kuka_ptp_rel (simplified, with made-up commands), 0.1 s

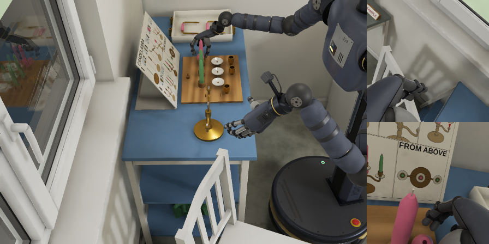R joints 4 41 18 76 45 -53 19, 519 -575 53, 21 27 -94, 80 -60 0, 49, tips 15 15 124, 24 78 125, 6 79 125, -10 40 66, -21 39 59. L joints 44 47 -14 118 63 -90 102, 551 218 394, 25 -80 -55, -75 -52 42, 96, tips 15 12 123, 21 -106 124, 4 -106 125, -13 -107 122, -28 -104 102. Torso joints 769. Base. Camera 843 1122 1332, -9 -69 -72, -98 18 -6

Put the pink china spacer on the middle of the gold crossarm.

R: PTP_REL {A1 0.21, A2 -0.28, A3 -0.29, A4 -0.86, A5 0.04, A6 0.72, A7 -0.50}
R: GRIP(47.1)
R: SET_thumb({thumb_x 0.0, thumb_y 2.1, thumb_z 0.0})
R: SET_index({index_x 0.0, index_y -1.5, index_z 0.0})
R: SET_middle({middle_x 0.0, middle_y -1.5, middle_z 0.0})
